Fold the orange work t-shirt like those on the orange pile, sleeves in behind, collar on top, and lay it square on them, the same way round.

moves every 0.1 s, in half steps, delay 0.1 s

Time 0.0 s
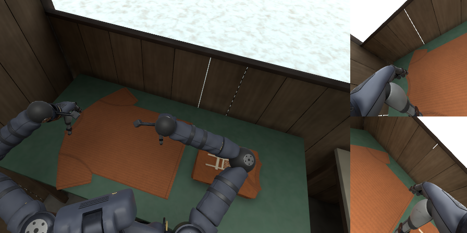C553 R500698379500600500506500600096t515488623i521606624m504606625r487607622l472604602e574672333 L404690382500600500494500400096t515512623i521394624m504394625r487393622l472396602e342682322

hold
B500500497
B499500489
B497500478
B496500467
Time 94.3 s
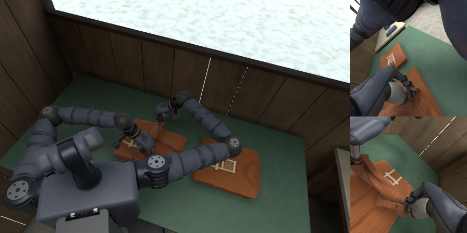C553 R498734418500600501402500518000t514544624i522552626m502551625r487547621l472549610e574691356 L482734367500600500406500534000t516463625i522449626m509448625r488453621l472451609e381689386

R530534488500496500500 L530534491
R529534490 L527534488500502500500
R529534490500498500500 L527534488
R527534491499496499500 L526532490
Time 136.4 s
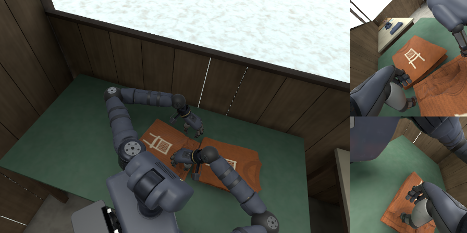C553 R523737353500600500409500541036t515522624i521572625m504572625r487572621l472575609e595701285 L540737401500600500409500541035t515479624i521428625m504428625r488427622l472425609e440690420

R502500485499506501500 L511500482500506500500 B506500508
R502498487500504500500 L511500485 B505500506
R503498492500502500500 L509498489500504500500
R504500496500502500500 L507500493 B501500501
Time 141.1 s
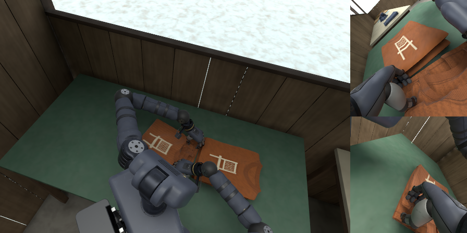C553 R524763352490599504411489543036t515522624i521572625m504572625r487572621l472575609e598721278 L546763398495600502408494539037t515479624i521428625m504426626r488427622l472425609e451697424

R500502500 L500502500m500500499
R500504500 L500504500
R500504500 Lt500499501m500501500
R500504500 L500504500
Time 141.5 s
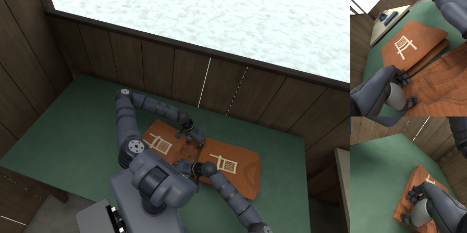C553 R524763352490599504411489543036t515522624i521572625m504572625r487572621l472575609e598721278 L546763398495600502408494539036t515479624i521428625m504427625r488427622l472425609e451697424

R500504500i500499500
R500504500 L500504500
R500504500 Lm500500499
L500504500t500500499
R500506500 L500506500m500500499
hold
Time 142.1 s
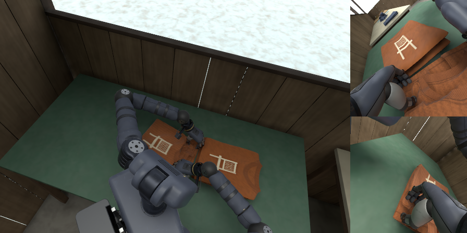C553 R524764352490599505410489543035t515521624i521572625m504572625r487572621l472575609e598721278 L546764398495600502408494539035t515478625i521428625m504428625r488427622l472425609e451697424

Rm500500501
hold
Lm500499501
hold
Rt501501501
Ri501500500
Lt501500500
hold
Rt501500500 Lr500501499
Ri500501500m500501500
Ri499501500
Rt501500499 Lr500499501
Lt501500501
Rm500500499
hold
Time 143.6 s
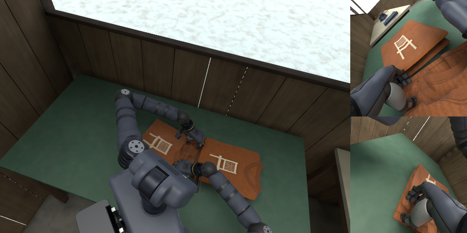C553 R524764352491599505410490543035t515522624i521572625m504572625r487572621l472575609e598721278 L546764398495600502408494539035t515478624i521428625m504428625r488427622l472425609e451697424

Lm499499500
Rm500501500r500499500l500498500
Rt501505500i500497500m500500501r500495500l500495500
Rt501516497i500491499m500496500 L499506501t500493500i500505500m500505500r500506500l500505500
R497506503t503530490i500484496m500492498 L496506501
R496506504t505540481i499476492m500487496r500497500l500497500 L494504503i500505500m501505500r500506500l500505500
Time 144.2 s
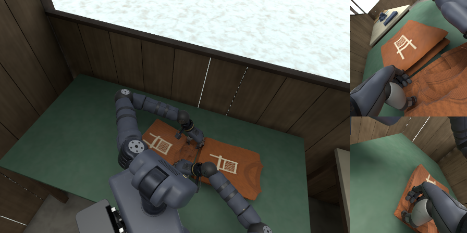C553 R524764352490599505410489543023t516531623i521568625m504570625r487568621l472570609e598722278 L545764399495600503408494539032t515477625i521430626m503430625r488430622l472428609e451697424

R496504504t504531484i499479492m500488496r500496500l500495500 L494504503t500492499i500506500m501505500r500506500l500505500
R497504503t503520490i499483494m500490498r500495500l500494500 L494506503t501493499i500506500m500505500r500506500l500505500
R496506501t503520490i500482494m501491498r500495500l500495500 L494506503t500493499i500506500m500505500r500506500l500506500
R494506503t503521489i500480493m501491498r500495500l500496500 L493506504i500506500m500505500r500506500l501506500
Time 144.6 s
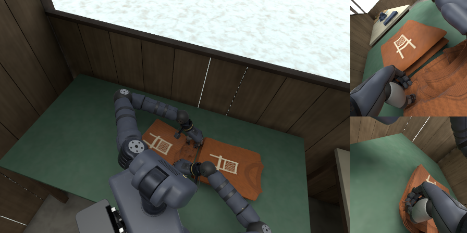C553 R523764353490599505410489543000t516548617i520561624m504561623r487563621l472565609e597722279 L544764399495600503408494539021t514472625i521436626m504436625r488438622l472434609e450697424

R496506504t504522487i500479492m501490497r500495500l500496500 L493506504t501494500i500507500m500505500r500506500l501506500
R496506504t503523486i499478491m500490497r500496500l500496500 L493504504t501494500i500507500m500506500r500506500l500506500
R494506503t503524486i499477491m500490497r500497500 L493506504t501494500i500508499m500506500r500506500l500506500
R494508503i500477490m500490496r500498500l501497500 L493506504t501493499i500509498m500506499r500506499l500506500
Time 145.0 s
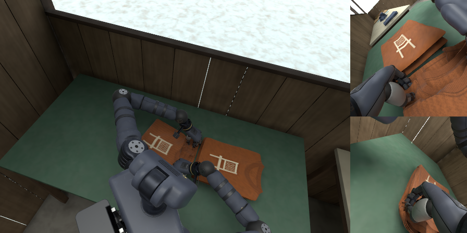C553 R521764354490599505410489543000t516548618i518560624m504559624r487557621l472560609e597722280 L543764399495600503408494539011t514468625i521441627m504441626r488445622l472442610e448697424

R496508504t505525485i502476490m501490496r500498500 L493506504t501492499i500510498m500507499r500506499l500506500
Rt504526484m501489496r500498500l500498500 L493506504t501495499i500503499m500506499r500506500l500506500
R497506500i499475489l500498500 Lt500497499m500506499r500504500
R500506500 Lm500507499
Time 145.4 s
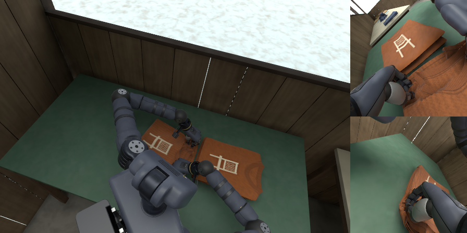C553 R521764354490599505410489543000t515548619i517560625m504558624r487555621l472557609e596722281 L542764400495600503408494539005t514466625i522445626m504446626r487452622l472449610e447696423

Rt505527484r500499500 Lm500507499
R501508499m500489495l500499500 Lt502481494i499511496m501505497
Rt503527483i497475489r500499500 Lt505464484i498519492m501509494l500501500
Rt503527483m501488495r500498500l500499500 Lt507453473i497526487m501513491
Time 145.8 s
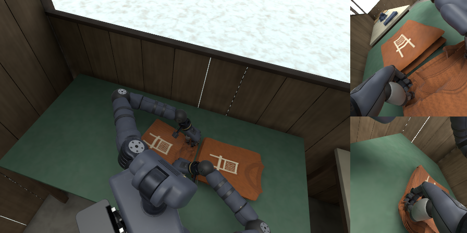C553 R521764354490599505411489543000t518549619i523560625m504557624r487554621l472555609e596722281 L542764400495600502408494539002t514465625i521446626m504448627r487453622l472450610e447696423

Ri497474488l500499500 Li498525487
Rt504528482 L499506501
Rl500499500
L497506500
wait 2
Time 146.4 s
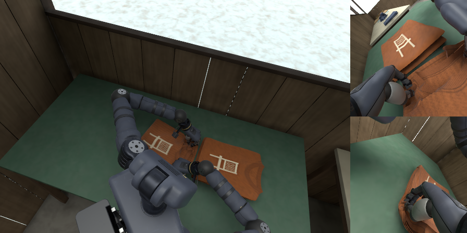C553 R521764354490599505411489543000t517548619i522560626m505557624r487552621l472554609e596722281 L542764400495600503408494539001t516462624i521447626m509446627r487453622l472451610e447696423

R499504499 L497502500
R497500500497500497500i498473488 L496498501
R497494500 L494492503499500499500
R496488501i498473488 L494484503
R496482501499502496500t505529482m500488494r500499500 L496480501500500497500
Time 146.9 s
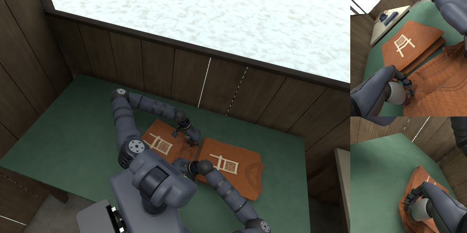C553 R520763354491600504410490543000t516548619i520560626m505557625r487552621l472554609e596721282 L541763400495600502408495539001t516462624i521447626m509445627r487453622l472451610e446696423

R496478501 L496478501
R494476503499500499500 L494476503497500497500
R494476503497500497500i498472487l500499500 L494476503
R494476503t504529481r500499500 L494476503499500499500
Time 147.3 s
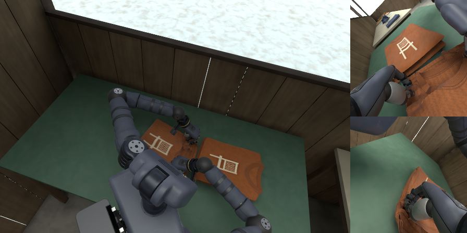C553 R519757355494600503411493544000t517549620i522560626m503555624r487551621l472554609e596717285 L540757401498600501408497539001t516462624i521447626m509445627r487453622l472451610e443694422

R494478503499500499500 L494478503499500499500
R496480501499500499500 L496480501
R496482501500500497500 L499482501500502497500
R496486501500500497500 L499486501
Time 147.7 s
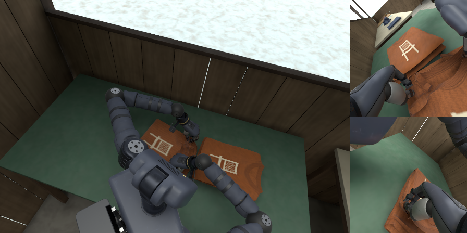C553 R518753355495600502410495544000t517549620i522560626m503555624r487550621l472553609e596714288 L539753401499600500408499539001t516462624i521447626m509445627r487453622l472451610e441693421

R499490501499500499500 L497490503499500499500
R500494500 L499494501
L500498500
hold
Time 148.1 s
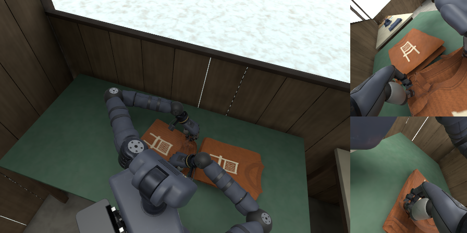C553 R518751356496600502410496544000t517549620i522560626m503555624r487550621l472553609e596713289 L539751402500600500408500539001t516462624i521447626m509445627r487453622l472451610e440692421

hold
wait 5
R501504499
R503508497
R504512496501500501500
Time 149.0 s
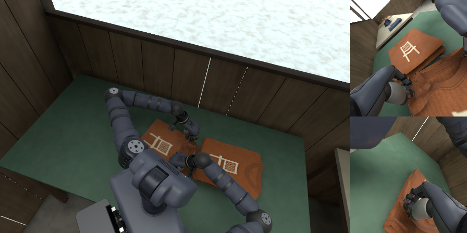C553 R518752355496600502410496544000t517549620i522560626m503555624r487550621l472553609e596713288 L539751401500600500408500539001t516462624i521447626m509445627r487453622l472451610e440692421

R506514497
R507516496500500503500
R507518496500500503500
R507520493503500503500
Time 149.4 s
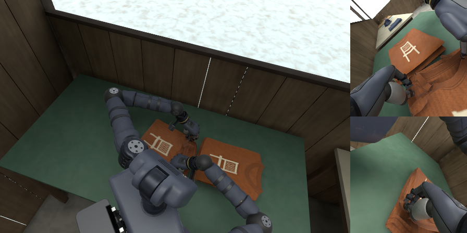C553 R519755355494600502410494544000t517549620i522560626m503555624r487550621l472553609e596716286 L539751401500600500408500539001t516462624i521447626m509445627r487453622l472451610e440692421

R509518495
R507518496501500501500
R506516497
R504512496501500501500
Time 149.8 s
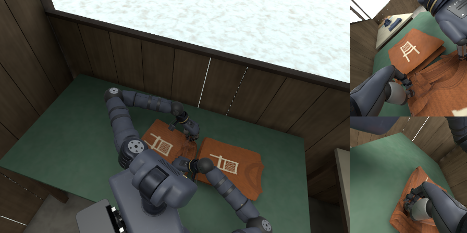C553 R521759354493600504411492544000t517549620i522560626m503555624r487550621l472553609e597719283 L539751401500600500408500539001t516462624i521447626m509445627r487453622l472451610e440692421

R504510496
hold
hold
hold
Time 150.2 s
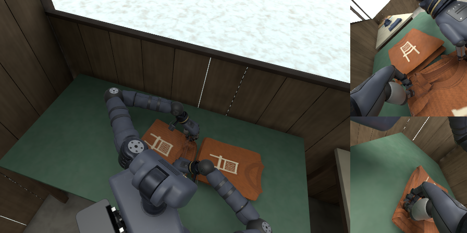C553 R521761353492600504411491544000t517549620i522560626m503555624r487550621l472553609e597720281 L539751401500600500408500539001t516462624i521447626m509445627r487453622l472451610e440692421

hold
Rt503524485i497476489m501493496r500503501l500503501
Rt500500499i498495497m501508500r500511502l497513503
Rt498470505i498517499m501519501r499529501l499526502
Rt497459505i498524499m501524501r500531499l500525500
Rt499459504i499526500m500520501l501519498
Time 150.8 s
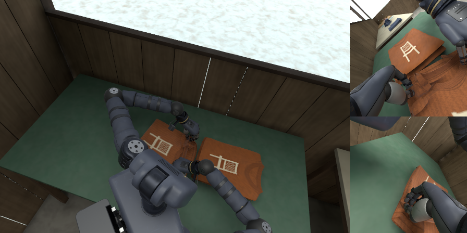C553 R521761353493600504411491544016t516536623i522567625m504567625r487569623l470572612e597720281 L539751401500600500408500539001t516462624i521447626m509445627r487453622l472451610e440692421

Rt499480500i499513500m500514500r501511499l502512498
R500498500t500494500i499504500
hold
Rt500501500l501501499
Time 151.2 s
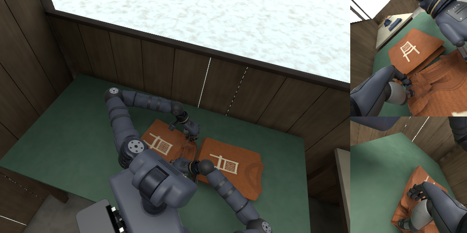C553 R521761353493600504411491544063t515507624i521586625m504585625r488586622l472588610e597720282 L539751401500600500408500539001t516462624i521447626m509445627r487453622l472451610e440692421

Rl500502499
hold
Rl499503499
hold
R500498500
hold
